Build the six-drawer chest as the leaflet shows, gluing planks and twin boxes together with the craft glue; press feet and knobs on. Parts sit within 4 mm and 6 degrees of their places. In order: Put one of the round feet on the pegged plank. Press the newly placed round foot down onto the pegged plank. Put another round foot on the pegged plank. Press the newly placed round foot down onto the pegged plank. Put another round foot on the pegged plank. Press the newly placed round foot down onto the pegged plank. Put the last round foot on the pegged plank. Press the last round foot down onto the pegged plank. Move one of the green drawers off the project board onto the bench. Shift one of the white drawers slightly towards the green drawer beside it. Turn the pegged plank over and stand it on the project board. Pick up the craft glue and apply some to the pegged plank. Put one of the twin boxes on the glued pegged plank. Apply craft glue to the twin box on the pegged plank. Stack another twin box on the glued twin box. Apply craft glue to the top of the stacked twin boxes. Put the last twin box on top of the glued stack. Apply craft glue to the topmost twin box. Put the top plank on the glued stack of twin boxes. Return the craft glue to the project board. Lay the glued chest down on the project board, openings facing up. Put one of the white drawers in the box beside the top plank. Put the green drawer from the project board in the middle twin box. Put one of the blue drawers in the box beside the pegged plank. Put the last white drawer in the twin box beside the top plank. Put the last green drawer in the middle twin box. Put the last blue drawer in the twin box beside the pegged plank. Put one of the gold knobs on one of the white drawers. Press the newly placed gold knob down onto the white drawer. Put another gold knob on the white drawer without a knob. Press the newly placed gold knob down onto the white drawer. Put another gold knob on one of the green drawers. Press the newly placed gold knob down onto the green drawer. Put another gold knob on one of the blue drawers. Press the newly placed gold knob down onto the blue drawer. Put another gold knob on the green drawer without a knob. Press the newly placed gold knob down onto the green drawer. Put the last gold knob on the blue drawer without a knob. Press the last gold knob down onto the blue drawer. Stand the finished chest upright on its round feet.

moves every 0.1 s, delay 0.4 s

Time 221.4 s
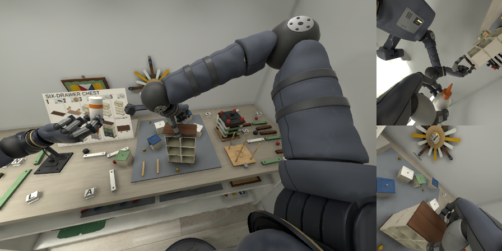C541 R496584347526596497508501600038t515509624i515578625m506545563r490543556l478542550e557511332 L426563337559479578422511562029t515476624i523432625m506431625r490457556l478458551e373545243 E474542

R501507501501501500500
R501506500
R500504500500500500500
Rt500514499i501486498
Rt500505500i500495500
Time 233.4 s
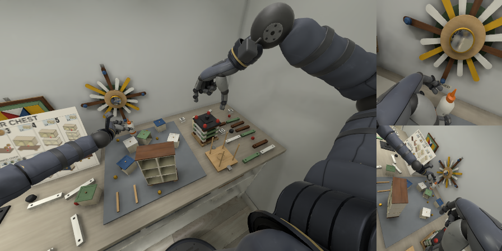C541 R521552343500600500414500550052t515501624i515592626m506544574r490540566l479540559e614533311 L415619389544560567583500445054t515488624i524419625m507419625r490460566l479461560e390567269 E474542

L527453463513497522500t500497500e494490493
L528455462513497523500t500498499i499502499m500502499e497490497
L527461464512496522500t501491498i499505499m499505499r500500498l500499498e501490503
L526467465510495522500t500497499i500501500m500501500r500499500l500499500e504490508
L527472465509495523500t501492498i500503499m500503499r500500498l501499498e507491512
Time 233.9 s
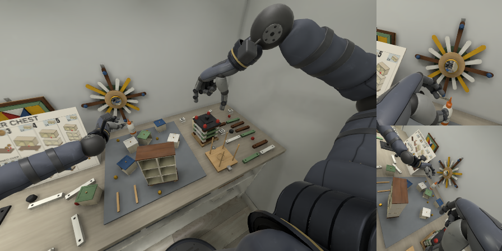C541 R521552343500600500414500550052t515501624i515592626m506544574r490540566l479540559e614533312 L420596372527557577581530450026t515475625i524433625m507433625r490460566l479461560e381562259 E474542

L528475463509494525500t499504501i500497501m500498501r500500501l501500501e510492516
L529478462508493528500m500498501e516489522
Re500500500 L530482461507493530500e518495523
L529487464505494529500e517504520
L527494467503494528500e515517516
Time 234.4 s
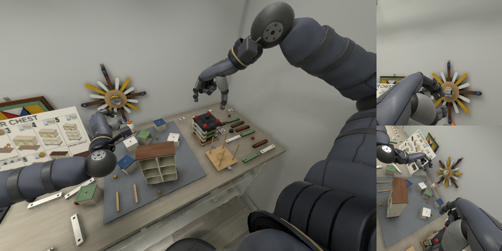C541 R521552343500600500414500550052t515501624i515592626m506544574r490540566l479540559e614533312 L433575352499545589563569466016t516468623i524437625m506436625r490459565l478460559e382556261 E474542

L527499467502494530500e513534510
L528503467501494532500e512540506
L525506471500495530500e509533503
L522509476499496528500e508526501
L523515477498497531500e505526497
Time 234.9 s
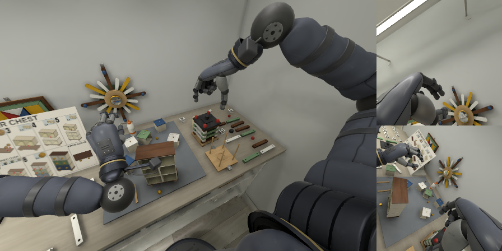C541 R521552343500600500414500550052t515501624i515592626m506544574r490540566l479540559e614533312 L445566334472528592527594480023t515472624i523434626m506435625r490460566l479461560e390556271 E474542

L524519477497498533500e501528492
L521520480496500531500e498527486
L518521484496501529500e494524482
L517525487495502530500e491522477
L517530489495503532500e491515479
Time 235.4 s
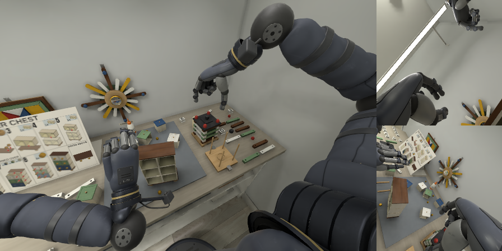C541 R521552343500600500414500550052t515501624i515592626m506544574r490540566l479540559e614533312 L458569317453504588470593480023t515473624i523434626m506434625r490460566l479461560e394573272 E474542

L518534491495504534500e492502489
L518537493494505535500e492498492
L516537495494506533500e489503484
L514536497494506530500e490505484
L509527498495505523500e492503486
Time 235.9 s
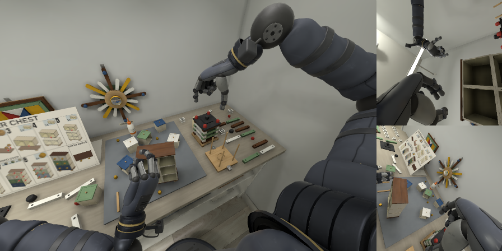C541 R521552343500600500414500550052t515501624i515592626m506544574r490540566l479540559e614533312 L469580308458484589424560475023t515473624i523434626m506434625r490460566l479461560e392586262 E474542

L506517499496504515500e494503488
L503508500498502507500e497502493
Le499501498
hold
L500499500
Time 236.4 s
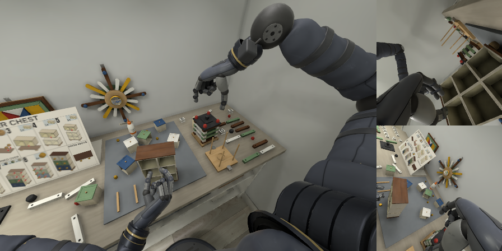C541 R521552343500600500414500550052t515501624i515592626m506544574r490540566l479540559e614533312 L477598305479474594402507480023t515473624i523434626m506434625r490460566l479461560e388587256 E474542

L500499501
L498496510
L496493520
L495493523
L495494521
L496495518e499488507
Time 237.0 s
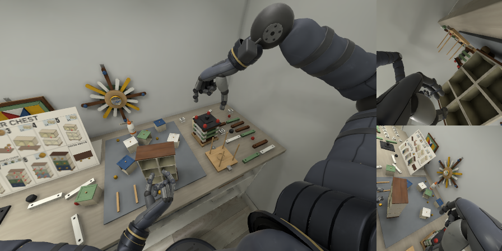C541 R521552343500600500414500550052t515501624i515592626m506544574r490540566l479540559e614533312 L478600305483474595402500482023t515473624i523434626m506434625r490460566l479461560e387588254 E474542

L497496514
L499498508
hold
hold
Lt500496500i500505500m500505500
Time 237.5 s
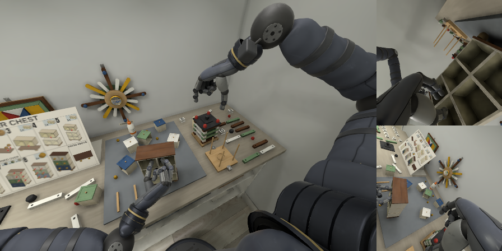C541 R521552343500600500414500550052t515501624i515592626m506544574r490540566l479540559e614533312 L476597316482474595402500482023t515473624i523434626m506434625r490460566l479461560e386582257 E474542

Lt500495500i500506500
Lt500495500i500506500m500506500
Lt500496500i500506500m500506500
Lt500496500i500506500m500506500
Lt500496500i500506499m500506499
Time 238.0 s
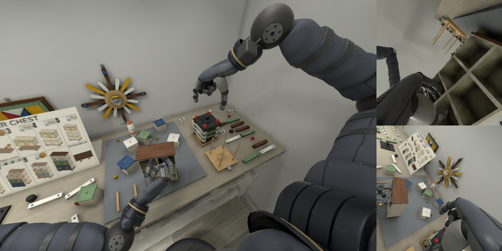C541 R521552343500600500414500550052t515501624i515592626m506544574r490540566l479540559e614533312 L476596318483474595402500482019t515471624i523436626m506437626r490460566l479461560e386581258 E474542

Lt500496500i500507499m500506499
Lt500496500m500500499
Lt501495498i499502499m500502499
Lt501488496i499504498m499504498r500500497l500500498
Lt502484494i498507497m499507497
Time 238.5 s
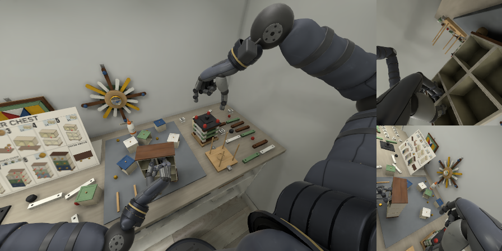C541 R521552343500600500414500550052t515501624i515592626m506544574r490540566l479540559e614533312 L476596318483474595402500482005t515465624i523445626m506445626r490460566l479461560e386581258 E474542

Lr500500497l501500497
Li498508497m500507497r500500497
Ll501500498
Lr500500497l500500498
L499500501499500500500
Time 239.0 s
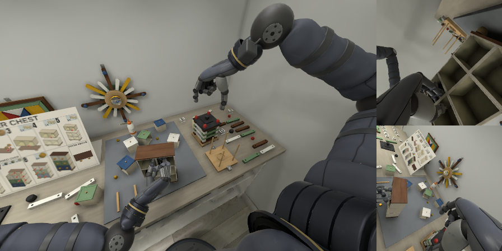C541 R521552343500600500414500550052t515501624i515592626m506544574r490540566l479540559e614533312 L476596318483474595402500482001t515463624i524447625m506447625r490460563l479461557e386581258 E474542

L498498510494500499500t502484494r500499497l500500498
L496495519489500498500
L496491522486500497500r500499497l500499498
L496487520487499497500e497472510
L495482513493495498500
L494482506498490500500t501485495r499499499l500499499
L492490504500486500500
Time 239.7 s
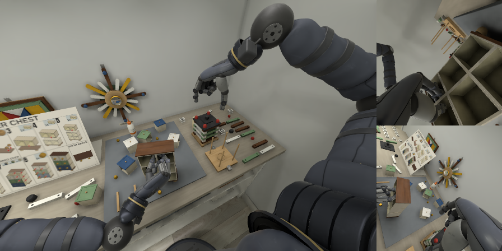C541 R521552343500600500414500550052t515501624i515592626m506544574r490540566l479540559e614533312 L475596321482480596402500482001t515463624i524447625m507447625r490459559l479460554e385578259 E474542

L491500504500485500500
L493510504500488500500m499508496r500498499l500499499e512513510
L495514504499493500500
L495512508495497498500
L492507515491499495500
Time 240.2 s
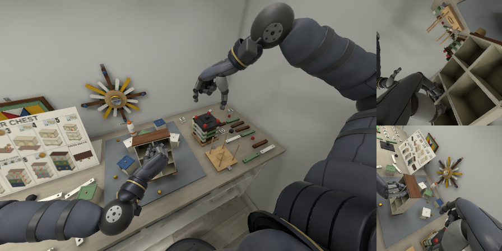C541 R521552343500600500414500550052t515501624i515592626m506544574r490540566l479540559e614533312 L471589329469495595405500469001t515463624i524447625m507447625r490458556l478459552e387570264 E474542

L488503523486500493500
L486503528482500492500e492474499
L486505529481500491500e493472500
L486507528481500491500e495474500
L487509526481500491500e497475501
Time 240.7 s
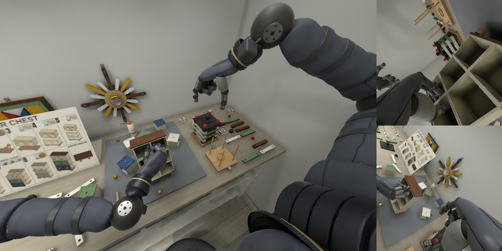C541 R521552343500600500414500550052t515501624i515592626m506544574r490540566l479540559e614533312 L468595332458501591409500458001t515463624i524447625m507447625r490457556l478458551e389573266 E474542

L488511524481500491500
L491514519481500491500
L493514515482500491500
L495516511482500491500
L496517508483500491500
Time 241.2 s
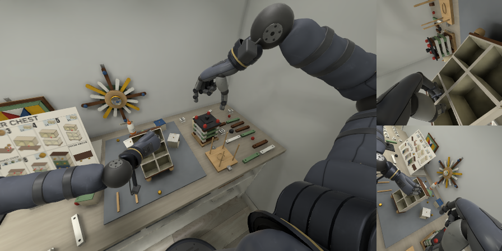C541 R521552343500600500414500550052t515501624i515592626m506544574r490540566l479540559e614533312 L460599349460539583410499457001t515463624i524447625m507447625r490456556l478458551e386560266 E474542

L497519506483500492500
L497520505483500492500
L498521503483500492500e517473513
L499521502484500492500e518480514
L498518503486500493500e512495510
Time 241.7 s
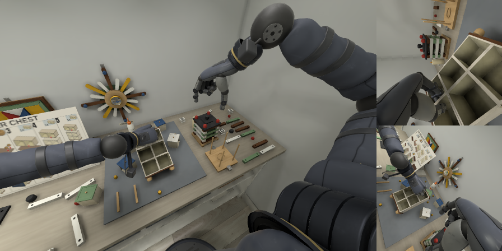C541 R521552343500600500414500550052t515501624i515592626m506544574r490540566l479540559e614533312 L457608356468568566410500457001t515463624i524447625m507447625r490456556l478458551e389550270 E474542

L498516503488500494500e505513507
L498514503490500495500e500521503
L498513503491500496500e501521503
L498512504492500496500e502521503
L499511504493500496500e503520504
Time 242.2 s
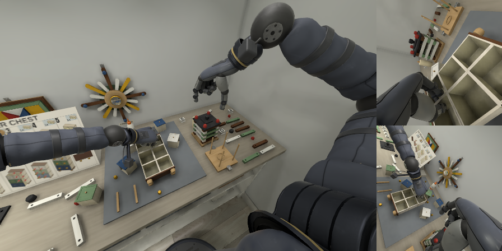C541 R521552343500600500414500550052t515501624i515592626m506544574r490540566l479540559e614533312 L456621357481589541409500458001t515463624i524447625m507447625r490456556l478458551e396541276 E474542

L499507503495500498500
L499503501498500499500t501486495i499507497m499506496
Lt500494498i499503499m500503499
Lt500501500i500499500m500499500
Lt500502500i500498500m500498500
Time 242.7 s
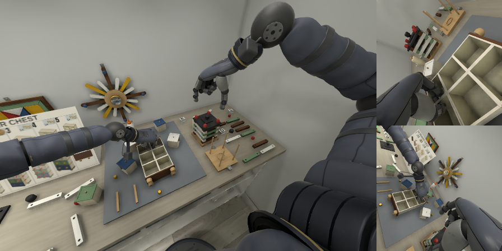C541 R521552343500600500414500550052t515501624i515592626m506544574r490540566l479540559e614533312 L455628359488596525409500458001t515463624i524447625m507447625r490456556l478458551e397552278 E474542

Lt500503500i500497500m500497500
Lt500503500i500496500m500496500
Lt500508500i500490500m500489500r500501502l500501501
Lt500506500r500502506l501503503
Lr500502504l501502506
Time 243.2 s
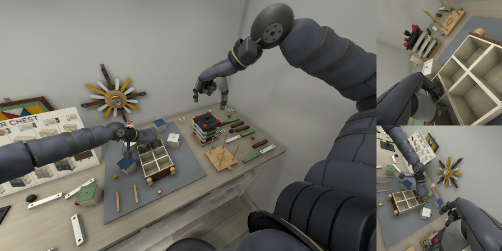C541 R521552343500600500414500550052t515501624i515592626m506544574r490540566l479540559e614533312 L455629359489597524409500458004t515465624i524445626m507446625r490456556l478458551e398554278 E474542

Lt500501500r500502506l501501504
Lr500501505l500500502
Lr500501505l500500502
Lr500500502
Lr500500501
